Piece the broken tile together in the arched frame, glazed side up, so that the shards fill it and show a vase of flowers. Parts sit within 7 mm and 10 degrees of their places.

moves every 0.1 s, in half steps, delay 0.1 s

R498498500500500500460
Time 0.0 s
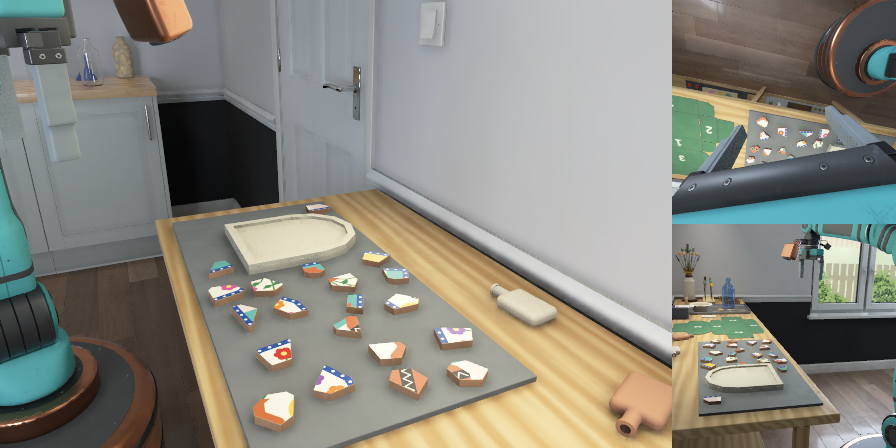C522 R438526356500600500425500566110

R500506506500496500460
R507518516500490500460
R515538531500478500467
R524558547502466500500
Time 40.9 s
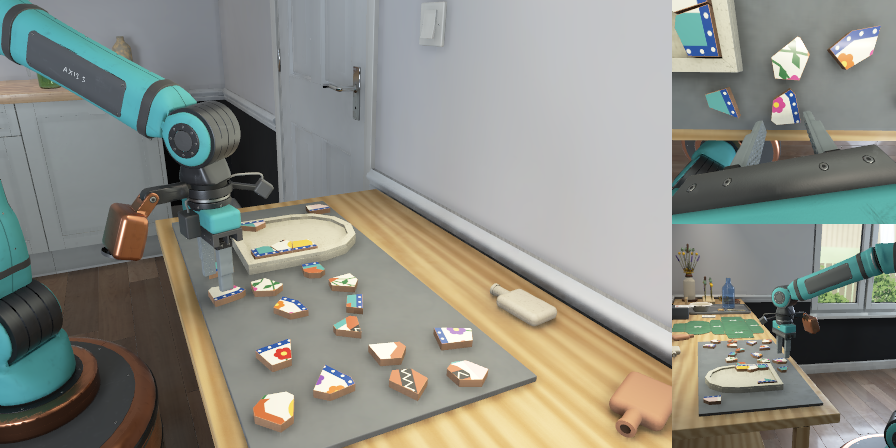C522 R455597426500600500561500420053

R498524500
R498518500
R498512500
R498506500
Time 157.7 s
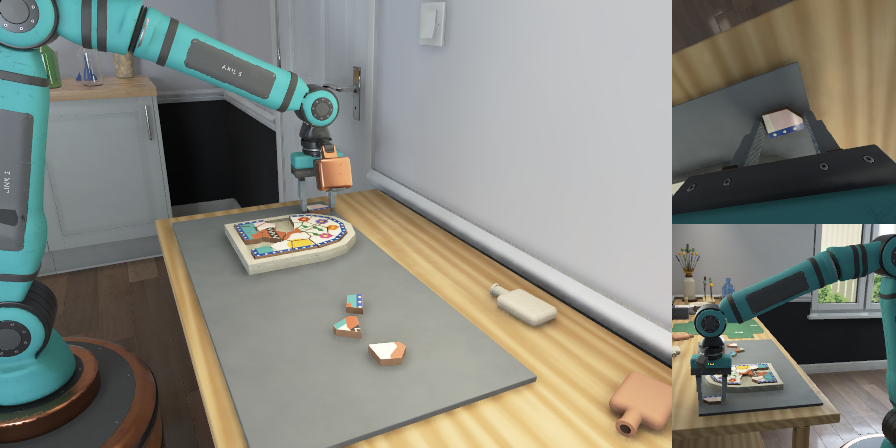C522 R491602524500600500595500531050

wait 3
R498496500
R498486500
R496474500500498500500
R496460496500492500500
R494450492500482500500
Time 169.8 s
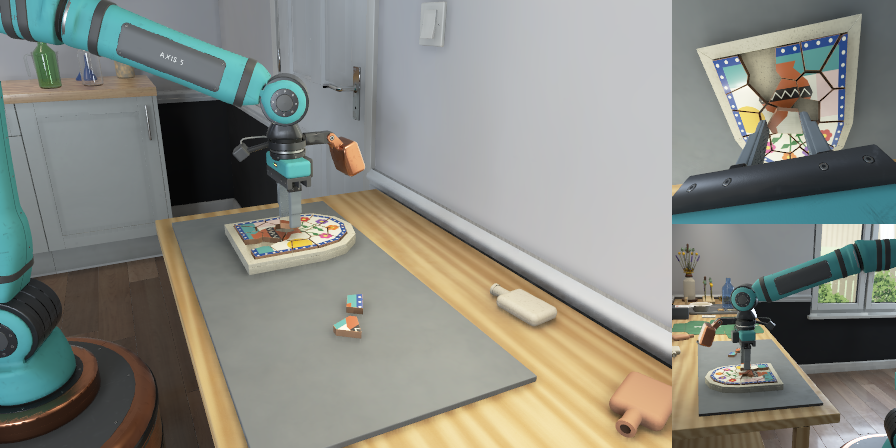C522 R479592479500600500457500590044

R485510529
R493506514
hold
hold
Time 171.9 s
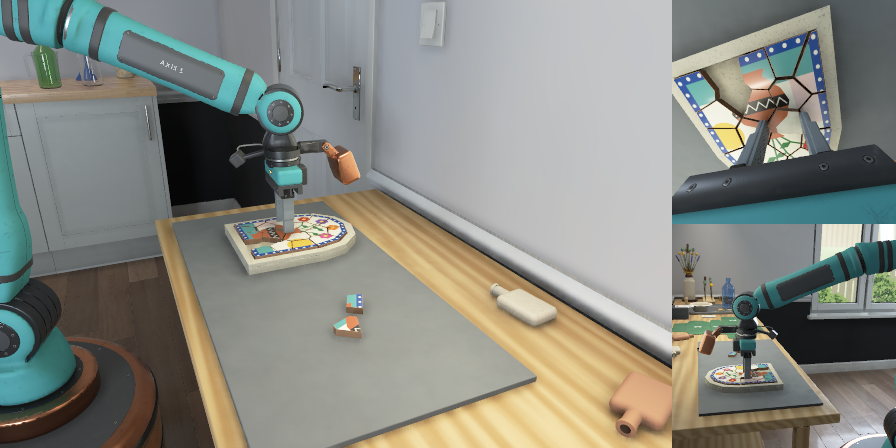C522 R476597484500600500465500594051

hold
R496494500
R496488500
R500478494500498498500
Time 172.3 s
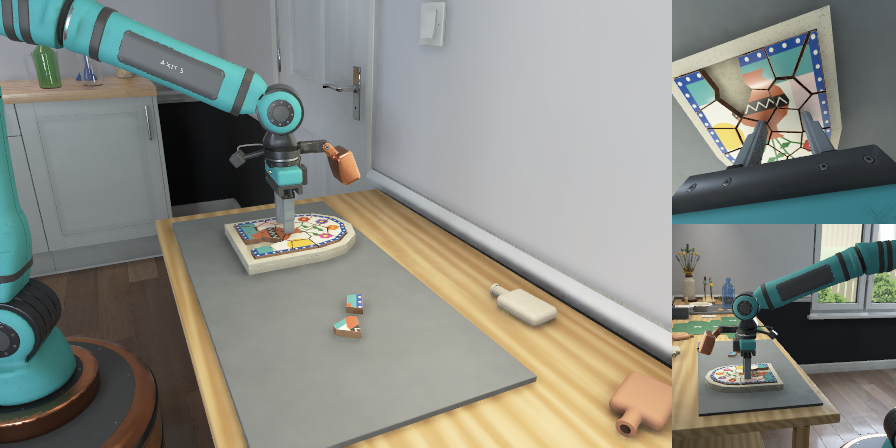C522 R476597484500600500465500594049

R507472484500492498500
R516468463500482500500
R527470441500470500500
R542476414500456500485
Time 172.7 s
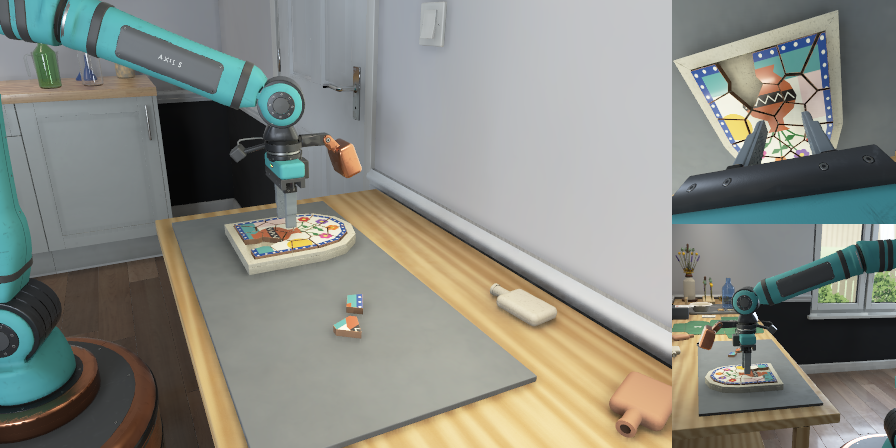C522 R478593481500600500460500591049

R553482390500444500500
R563488373500436500500
R566492365500432500500
R568496363498430498500
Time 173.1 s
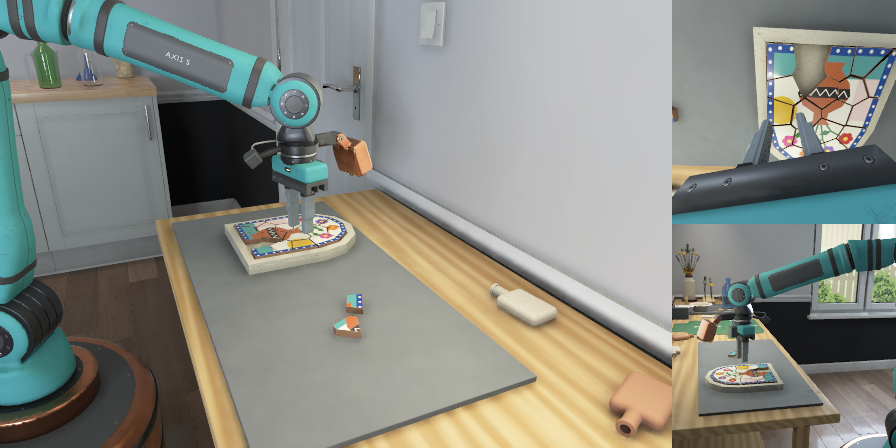C522 R487590463500600501433499574034

R568498361498430498500
R568500361498430498500
R568502361498430500500
R562508371498434500500
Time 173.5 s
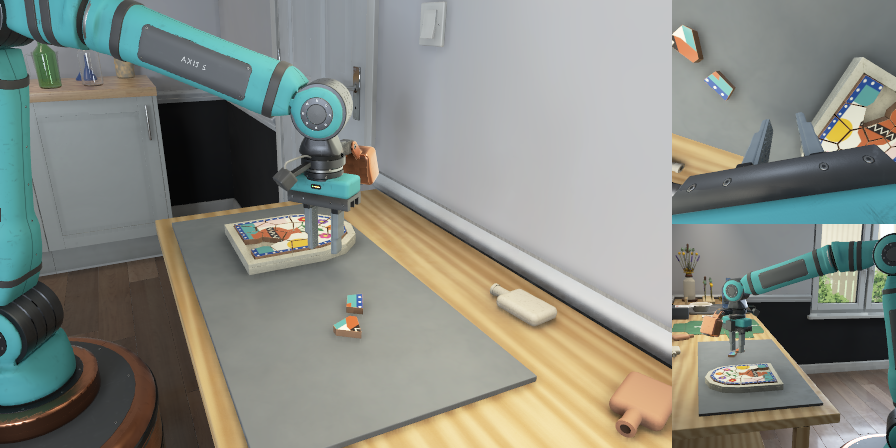C522 R499590440500600501409500542034

R553516388498442500500
R540524414500456500500
R527526441500470500500
R516520465498482498500
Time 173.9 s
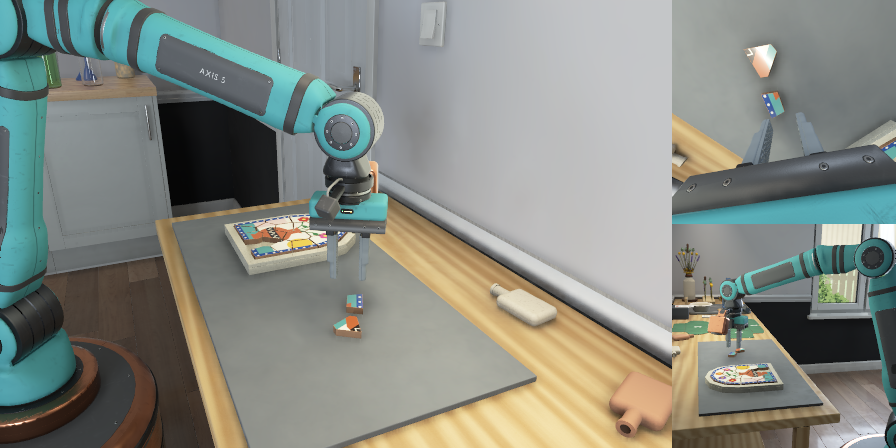C522 R508593422500600501401500511034

R507512482
hold
R498498498500498500500
hold
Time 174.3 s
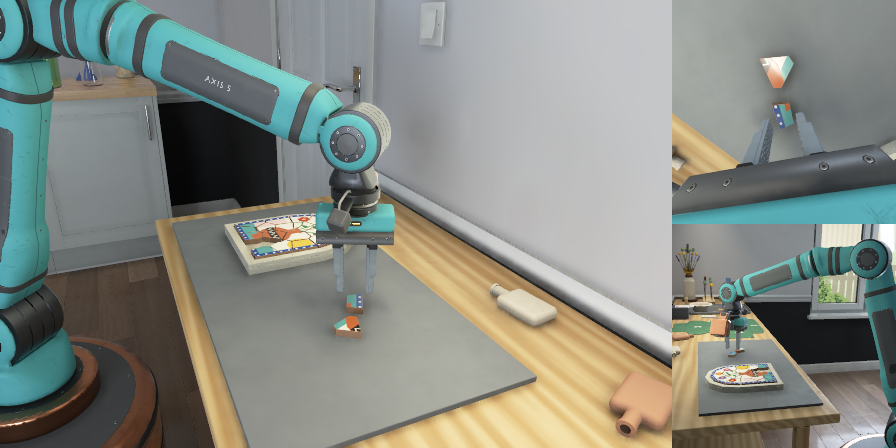C522 R509596419500600500400500505034

hold
R498498500
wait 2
R498510500500502500500
R498522500500504500500
R498528500
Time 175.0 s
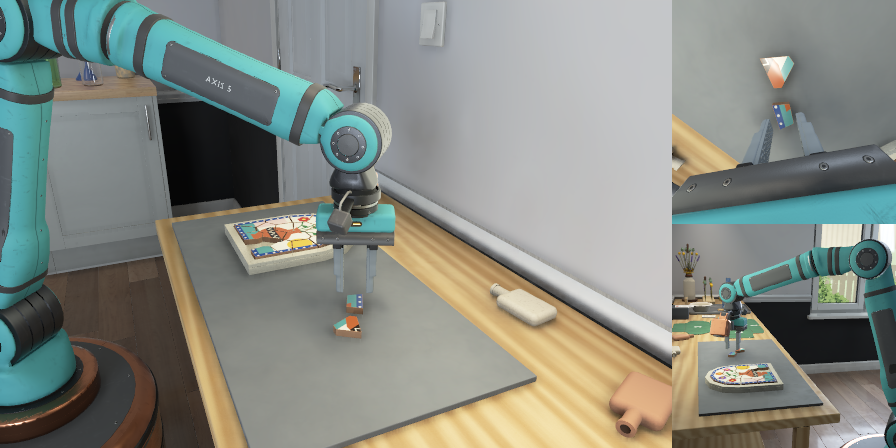C522 R509596419500600500400500505034

R498524500
R496516500
R498510500
R498506500
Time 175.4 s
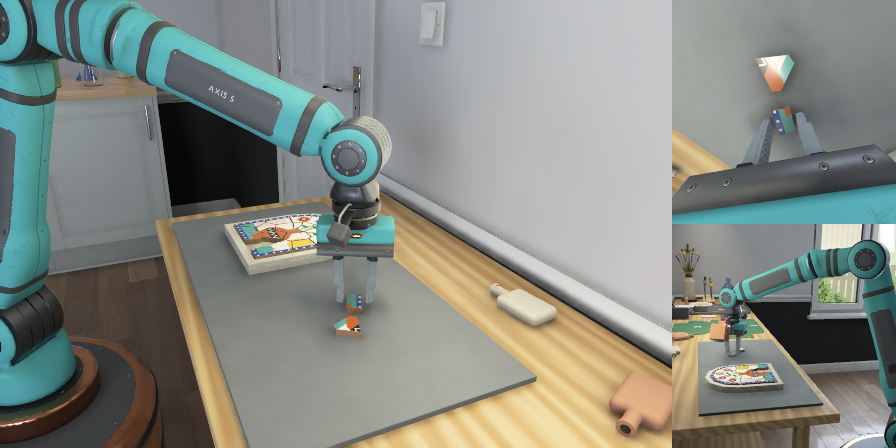C522 R509601419500600500400500507034

R498502500500500500486
hold
hold
hold
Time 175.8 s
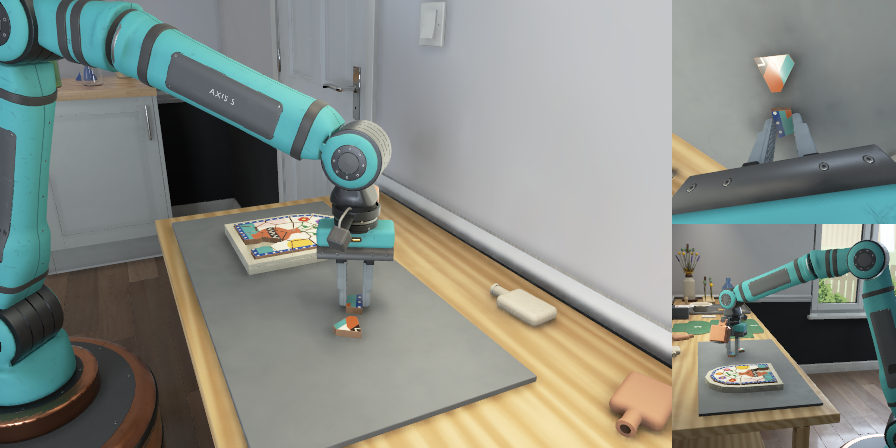C522 R509602419500600500400500507024

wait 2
R498496500
R498486500
R496474500500502498500
R492458504500508498500
R486448511500518500500
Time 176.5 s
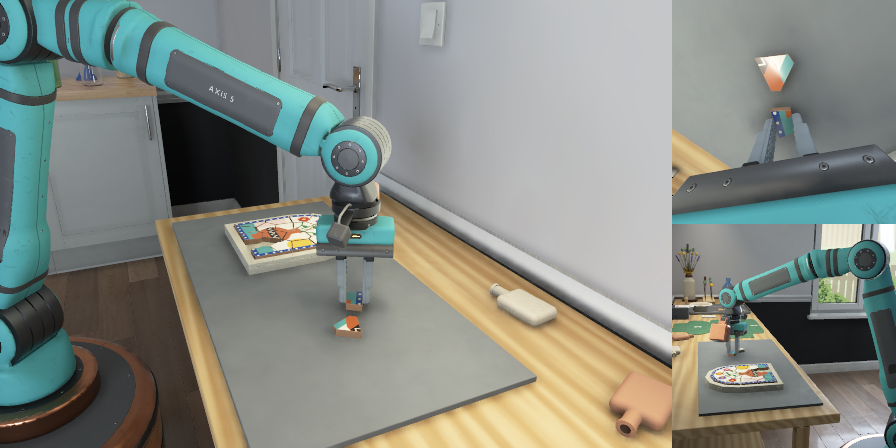C522 R509600419500600500400500507024

R477448523500536500500
R465452534500554500500
R452464546500576500500
R442476555500592500500
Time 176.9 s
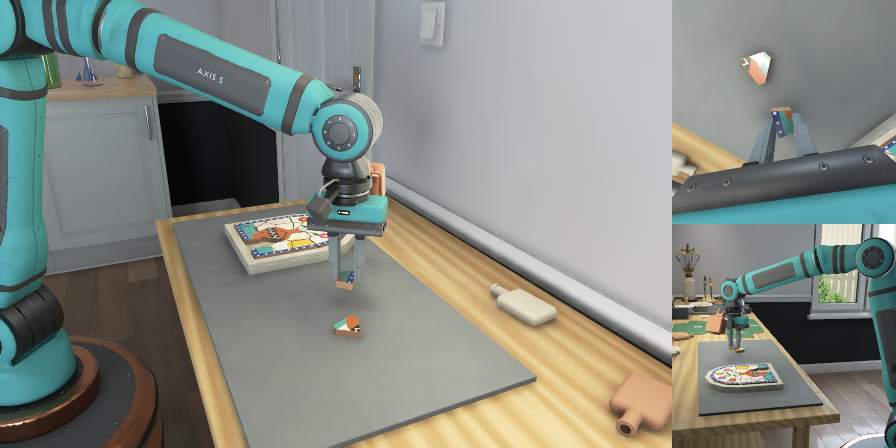C522 R506592423500600500404500529024

R437486561500600500500
R435492563502604500500
R433496563502606500500
R433496563502606500500
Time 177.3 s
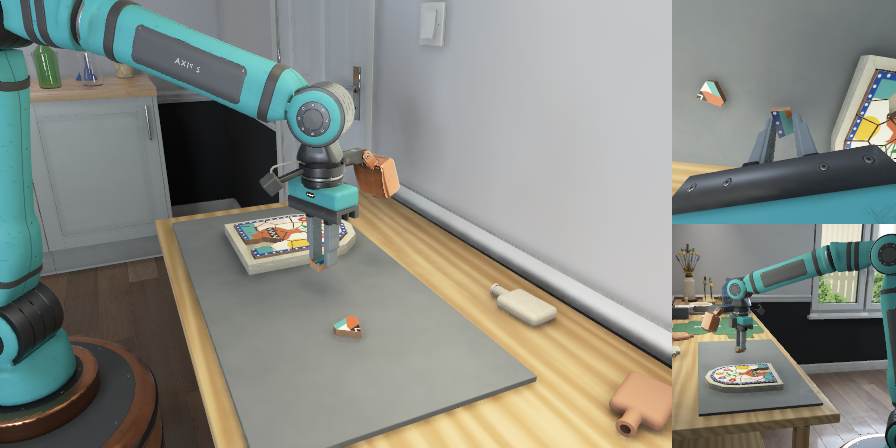C522 R496590433500600500435500576024

R433498563500606500500
R433496563500606500500
R433498563500606500500
R435498563500606500500
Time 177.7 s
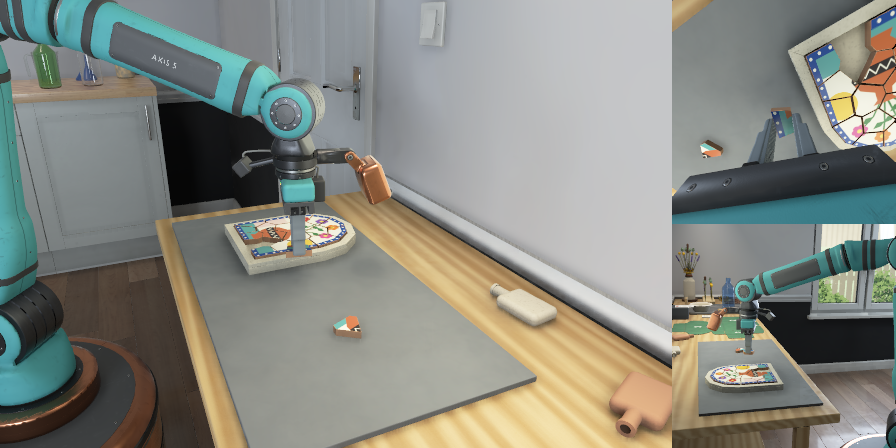C522 R485590444500600500491500600024

R435496563500606500500
R435498563500608500500
R433500563500608500500
R435502561500604500500
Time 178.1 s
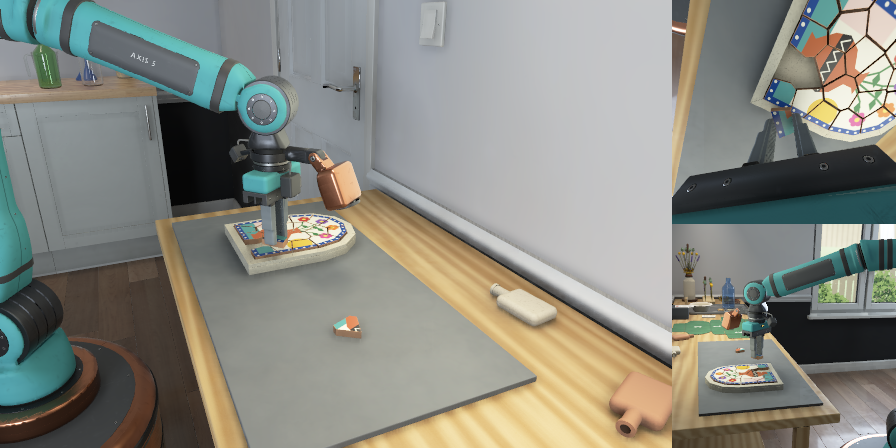C522 R475590454501600500550500586024

R442508555500592500500
R452512544500576502500
R465516534502556502500
R477516521502538500500
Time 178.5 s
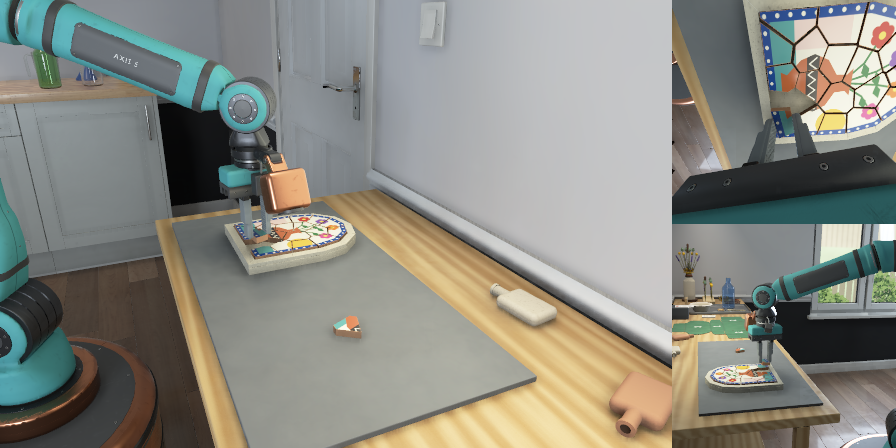C522 R465592463500600500587500550024

R487510513500520500500
R492504504500510500500
R496500502
hold
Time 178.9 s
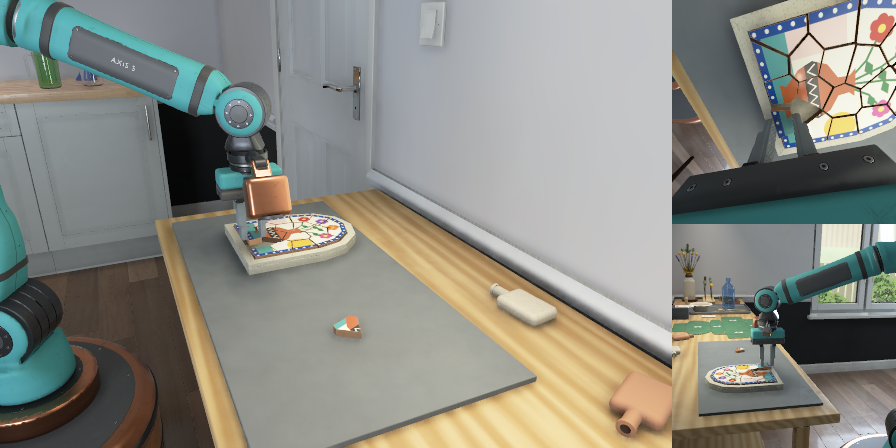C522 R463594465500600500592500539024

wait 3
R498502498500498500500
R496506498500496500500
R496510498
R498512500
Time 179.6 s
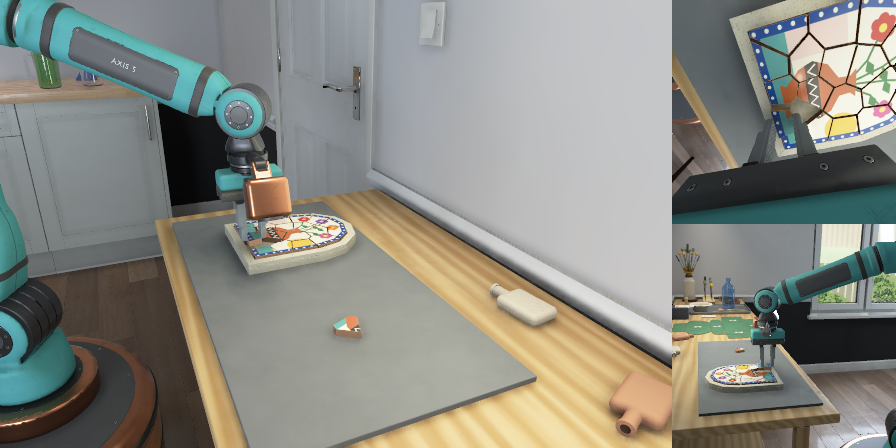C522 R463595465500600500592500539024

R498512500
R498512500
R498510500
R498508500
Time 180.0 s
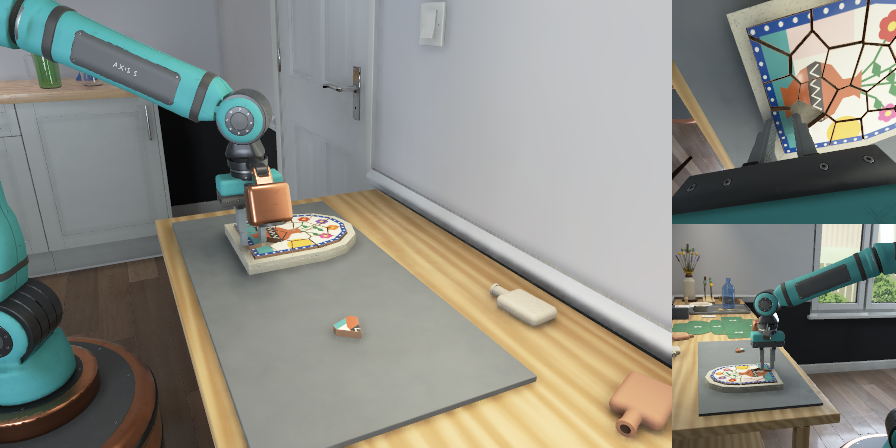C522 R463597465500600500592500540024

hold
hold
hold
hold
R498498500500500500510
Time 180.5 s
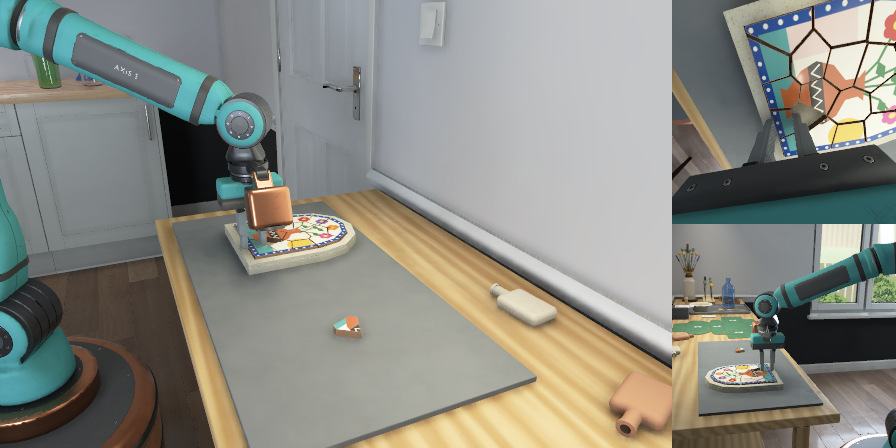C522 R463598465500600500592500540024

R498498500500500500505
hold
hold
R498492500
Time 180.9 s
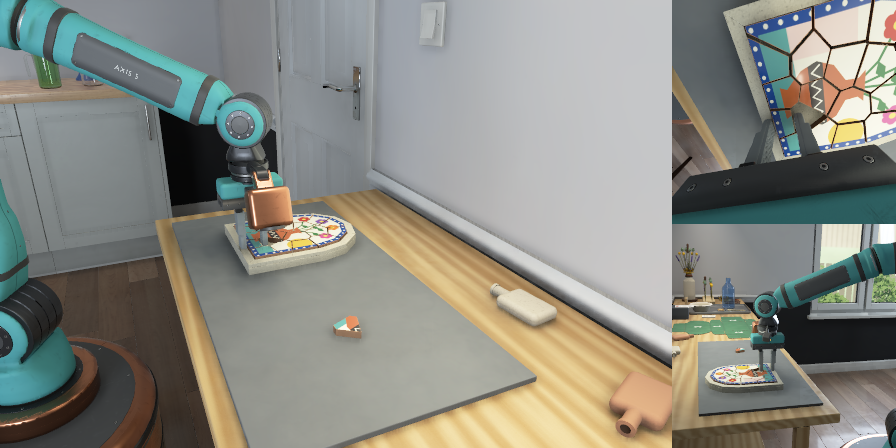C522 R463598465500600500592500540029

R496486500
R500476494
R507468484500502498500
R522464465500504498500
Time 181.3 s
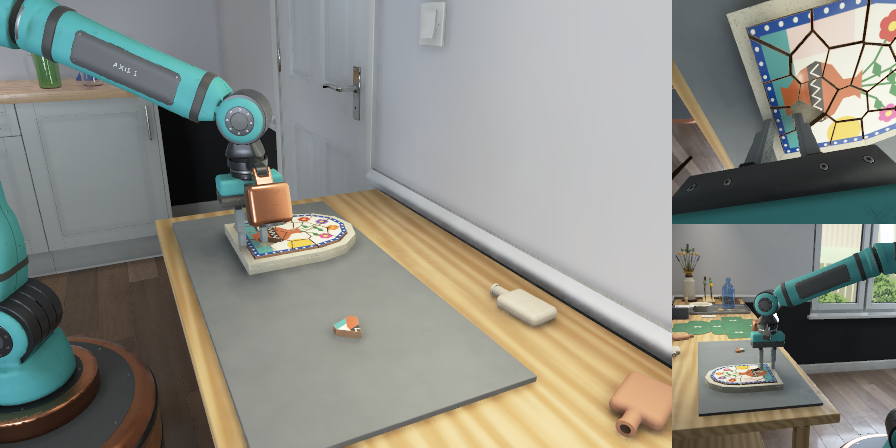C522 R463596465500600500592500540029

R538464444500508500500
R555470420500512500516
R569478395500514500500
R579486378500516500500
